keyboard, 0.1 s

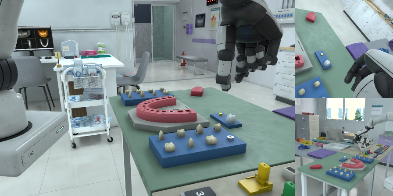R 201 123 508, -2 100 -1, 68 2 73, 31, tips 23 28 164, 24 99 157, 9 62 106, -14 57 94, -30 55 85. Base. Camera 301, -1 28 96, 100 2 0

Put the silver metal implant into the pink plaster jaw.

> d3 f1 w2 x7 thumb 1 4 -3 index 0 -1 0
